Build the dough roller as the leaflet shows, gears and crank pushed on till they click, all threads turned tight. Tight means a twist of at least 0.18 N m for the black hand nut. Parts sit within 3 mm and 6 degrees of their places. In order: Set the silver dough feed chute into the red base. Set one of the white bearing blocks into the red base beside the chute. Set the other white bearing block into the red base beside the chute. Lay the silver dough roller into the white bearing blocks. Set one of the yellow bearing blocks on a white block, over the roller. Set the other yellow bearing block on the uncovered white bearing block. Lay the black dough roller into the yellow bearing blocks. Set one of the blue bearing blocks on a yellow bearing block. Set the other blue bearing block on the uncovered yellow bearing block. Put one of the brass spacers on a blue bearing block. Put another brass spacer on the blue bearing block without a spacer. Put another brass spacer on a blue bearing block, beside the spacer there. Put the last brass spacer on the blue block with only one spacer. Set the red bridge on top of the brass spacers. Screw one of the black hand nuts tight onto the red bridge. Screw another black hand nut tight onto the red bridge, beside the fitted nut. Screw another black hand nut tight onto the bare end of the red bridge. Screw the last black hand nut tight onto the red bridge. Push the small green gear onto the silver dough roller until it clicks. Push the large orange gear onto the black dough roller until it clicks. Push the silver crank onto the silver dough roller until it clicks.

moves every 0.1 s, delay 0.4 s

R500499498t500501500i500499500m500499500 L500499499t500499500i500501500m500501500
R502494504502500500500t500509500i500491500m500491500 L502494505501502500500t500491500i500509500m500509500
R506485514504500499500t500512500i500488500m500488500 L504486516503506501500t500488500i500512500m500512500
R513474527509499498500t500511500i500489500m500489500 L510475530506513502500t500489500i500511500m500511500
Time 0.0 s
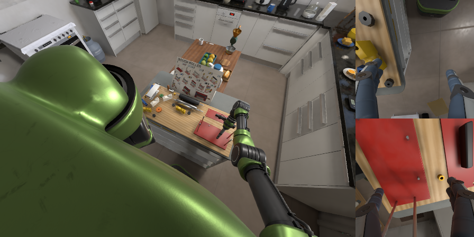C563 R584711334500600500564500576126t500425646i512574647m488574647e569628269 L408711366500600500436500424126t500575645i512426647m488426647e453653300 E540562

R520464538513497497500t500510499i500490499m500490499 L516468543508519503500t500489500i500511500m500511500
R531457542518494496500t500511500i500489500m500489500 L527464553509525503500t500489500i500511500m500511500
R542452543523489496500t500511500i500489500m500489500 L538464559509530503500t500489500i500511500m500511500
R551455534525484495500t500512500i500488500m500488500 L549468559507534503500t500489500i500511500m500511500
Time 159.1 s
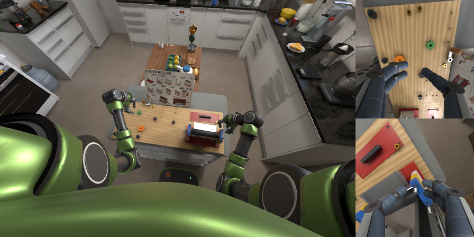C563 R578688328498600502577503436032t500475645i512524647m488525646e557657241 L417687367500600499530500595028t500523645i512478646m488478647e438655270 E508562

R558479480499528499500 L532538548501502500500
R558482479499526499500 L530535545501503500500
R556484480499525499500 L522531533
R552487480499523499500 L513526520
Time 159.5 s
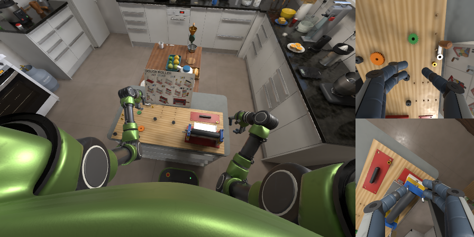C563 R590675324499600502546502411031t500475645i512524647m488524646e557657241 L428700384500600499532501595028t500523646i512478646m488478647e439652281 E508562

R543490483499519499500 L505516508
R532492487499514499500 L501507502
R518495492500508499500
R508497496500504499500
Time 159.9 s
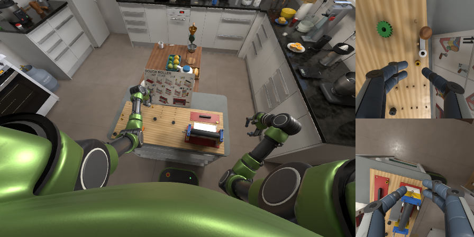C563 R609669317499600501517501401031t500475645i512524647m488524646e561656243 L437712397500600499535501594028t500523646i512478646m488478647e440646295 E508562

hold
hold
L500499499
R499500499
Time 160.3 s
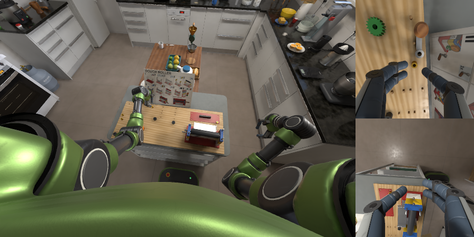C563 R620667314500600500501500400031t500475645i512524647m488524646e565656246 L438716399500600500535500594028t500523646i512478646m488478647e440644298 E508562

hold
hold
R498500499
hold
hold
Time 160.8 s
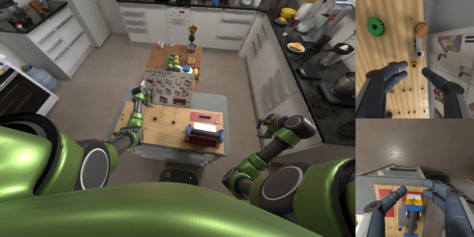C563 R620667314501600500500500400031t500475645i512524647m488524646e565656246 L438716399500600500535500594028t500523646i512478646m488478647e440644297 E508562

hold
hold
hold
hold
hold
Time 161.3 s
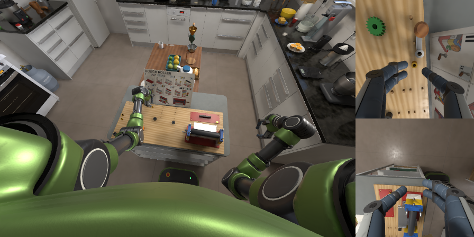C563 R620667314501600500500500400031t500475645i512524647m488524646e565656246 L438716399500600500535500594028t500523646i512478646m488478647e440644297 E508562

L500511499
L500522500
L501529500
L500526500
L500518499
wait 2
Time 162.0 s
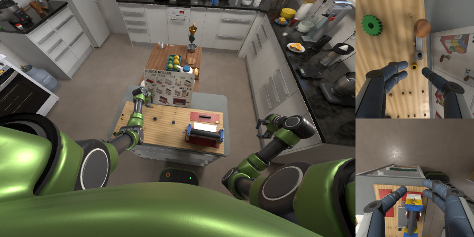C563 R620667314500600500500500400031t500475645i512524647m488524646e565656246 L438720399500600500535500594028t500523646i512478646m488478647e440644298 E508562

L500499498
hold
Lt500495501m500504501
hold
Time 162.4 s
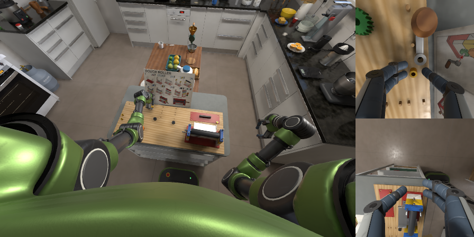C563 R620667314501600500500500400031t500475645i512524647m488524646e565656246 L439726399500600500535500594028t500523646i512478646m488478647e440642301 E508562

Lt500495500
Lt500493499m500505499
Lt500494499m500506499
hold
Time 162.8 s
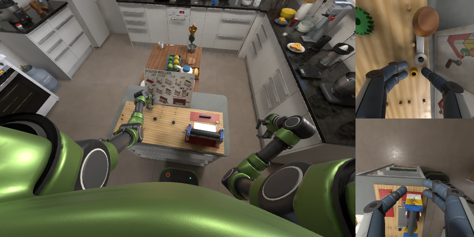C563 R620667314500600500500500400031t500475645i512524647m488524646e565656246 L439726399500600500535500594025t500521646i512478646m488479647e440642301 E508562

hold
Lt500498500m500503500
Lt500497499
Lt500496499m500504499
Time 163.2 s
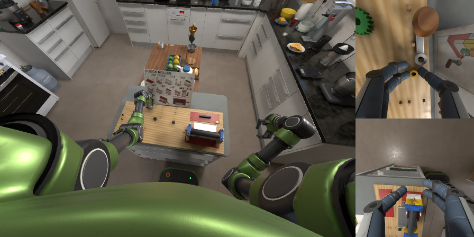C563 R620667314500600500500500400031t500475645i512524647m488524646e565656246 L439726399500600500535500594016t500514646i512478646m488485647e440642301 E508562

Lt500495499
Lt500495499
hold
hold
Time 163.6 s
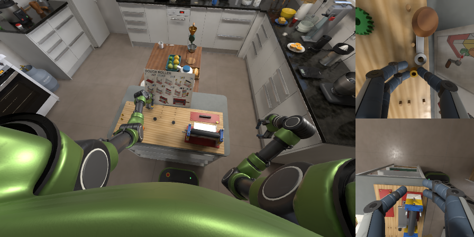C563 R620667314501600500500500400031t500475645i512524647m488524646e565656246 L439726399500600500535500594014t500513646i512478646m488485648e440642301 E508562

L501488498500501500500
L505477495500504500500
L517466486501510500500
L531464475500516500500
L543465465500520500500
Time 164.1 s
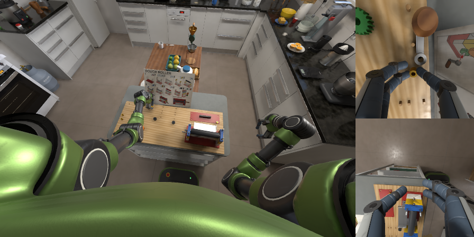C563 R620667314500600500500500400031t500475645i512524647m488524646e565656246 L439726399500600500535500594013t500511646i512478646m488485648e440642301 E508562

L548466461500520500500
L550469459500519500500
L551471459500518500500
L552473458499517500500
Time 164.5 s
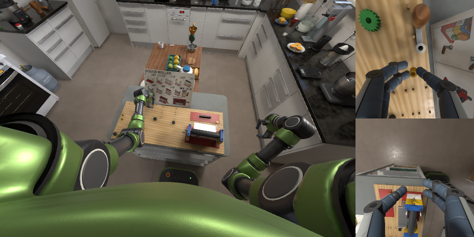C563 R620667314501600500500500400031t500475645i512524647m488524646e565656245 L443717395500600500543500590013t500511646i512478646m488484648e442646294 E508562

L552474458499516499500
L553475458499516499500
L553476458499516499500
L553477458499516500500
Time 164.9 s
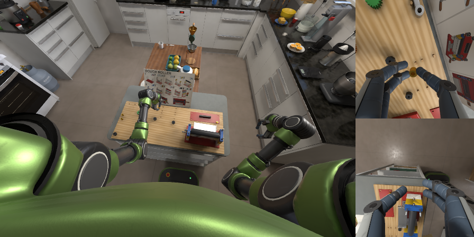C563 R620667314500600500500500400031t500475645i512524647m488524646e565656246 L460706383500600501563499578013t500511646i512478646m488484648e446652282 E508562

L553477458500515500500
L553477458500516500500
L553477458500516499500
L552478458499517499500
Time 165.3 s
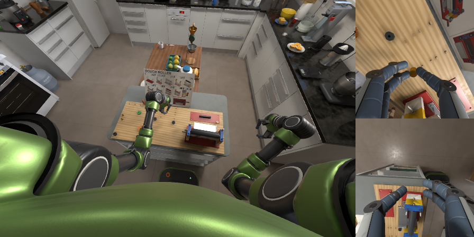C563 R620667314500600500500500400031t500475645i512524647m488524646e565656246 L478697369500600501577500564013t500511646i512478646m488484648e449654273 E508562

L552478458499518499500
L551478459499520499500
L548479462499521499500
L536489471499518500500
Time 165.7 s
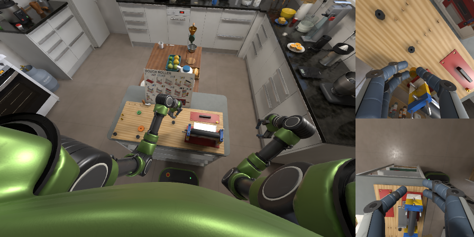C563 R620667314500600500500500400031t500475645i512524647m488524646e565656246 L496690355499600501587500549013t500511646i512478646m488484648e451655267 E508562

L522499481500513500500
R499499499 L509505490
L502504496500503499500
hold
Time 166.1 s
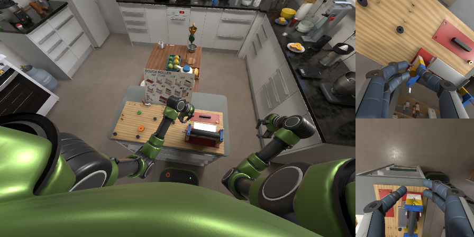C563 R620667314500600500500500400031t500475645i512524647m488524646e565656246 L514682341500600500596500528013t500511646i512478646m488484648e454655266 E508562

hold
hold
hold
hold
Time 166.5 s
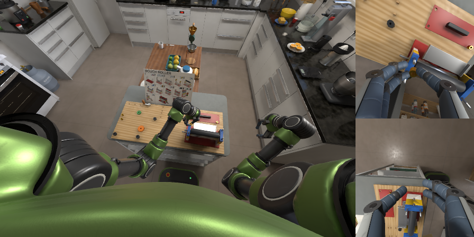C563 R619667314500600500500500400031t500475645i512524647m488524646e565656246 L520682336500600501599500517013t500511646i512478646m488484648e455655266 E508562

L498499499
hold
hold
hold
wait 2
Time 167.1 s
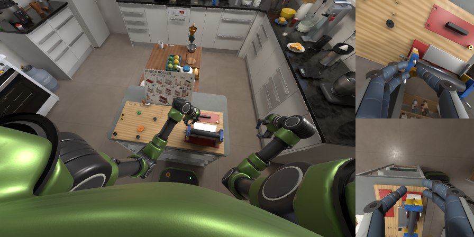C563 R620667314500600500500500400031t500475645i512524647m488524646e565656246 L520683336500600500599500516013t500511646i512478646m488484648e455655266 E508562

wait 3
L499500505498500502500
L499500510496500503500
L499502511496500503500
L499503508497500502500
L499505503
L499506500
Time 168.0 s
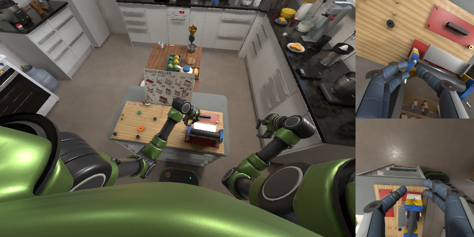C563 R620667314500600500500500400031t500475645i512524647m488524646e565656246 L520683336500600500599500516013t500511646i512478646m488484648e455655267 E508562

L499508499
L499510498
L499513499
L499515499
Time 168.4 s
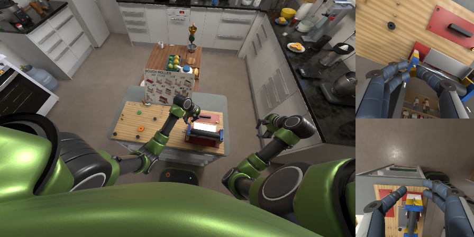C563 R620667314500600500500500400031t500475645i512524647m488524646e565656246 L520684339497600496599504516013t500511646i512478646m488484648e458654271 E508562

L499511499
hold
L499501499
hold
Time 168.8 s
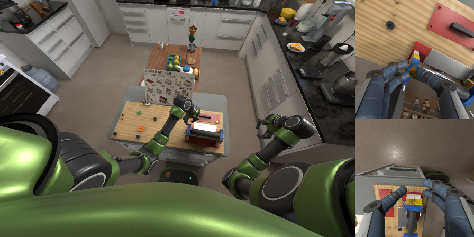C563 R620667314500600500500500400031t500475645i512524647m488524646e565656246 L520687340497600496599504516013t500511646i512478646m488484648e457654270 E508562

hold
L498503499
L499507499
L499510499
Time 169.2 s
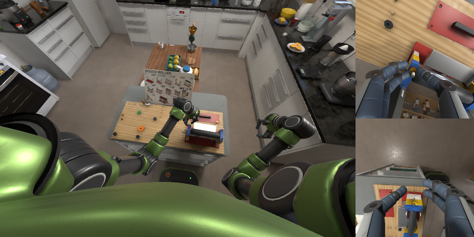C563 R620667314500600500500500400031t500475645i512524647m488524646e565656246 L520690339497600496599504516013t500511646i512478646m488484648e457654269 E508562

L499509499
L499506499
hold
hold
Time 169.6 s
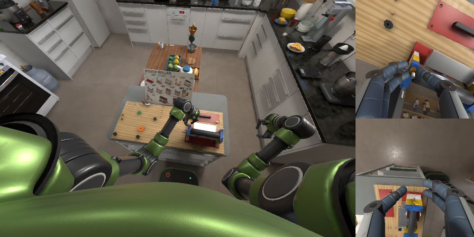C563 R620667314500600500500500400031t500475645i512524647m488524646e565656246 L520691339497600496599504516013t500511646i512478646m488484648e457654269 E508562

R493506506500499500500t500502500i500498500m500498500 Lt500501500m500504499
R487514514500498500500 L499500499m500501500
R478524525500497500500 Li500499500m500499500
R472531532500496500500t500503499i500497499m500498500 L499498500t500501500i500497500m500497500
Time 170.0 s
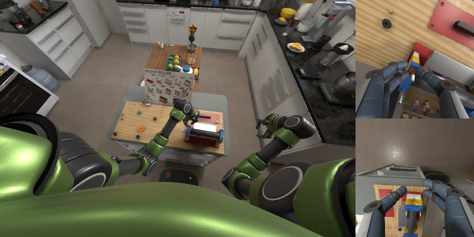C563 R620667314500600500500500400031t500475645i512524647m488524646e565656246 L520694340497600496599504516013t500511646i512478646m488484648e457654269 E508562

R467535537500496500500t500500501i500499500m500500501 L499492501t500503500i500496500m500496500
R466538538500496500500 L497484504500499500500t500504500i500495500m500495500
R465538539501496500500i500501500 L486479513501495500500t500512500i500492500m500492499
R465539539501497500500i500501500 L471478521501490500500i500496500m500495499
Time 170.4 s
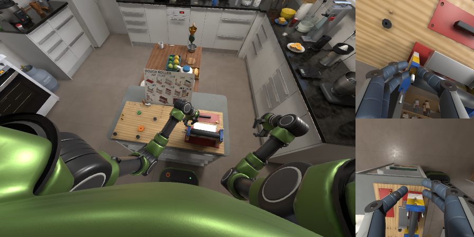C563 R616671318500600500502500400028t500477645i512522647m488522646e563656246 L520694340497600496599504516014t500512646i512478646m488484648e457654269 E508562

R465538539501497500500 L453480523501483500500i500499500
R465538539501497500500t500500499 L441481519501478499500i500504500
R465538539501496500500 L433483512501476499500i500506500
R465537539501496500500 L430484508501477500500
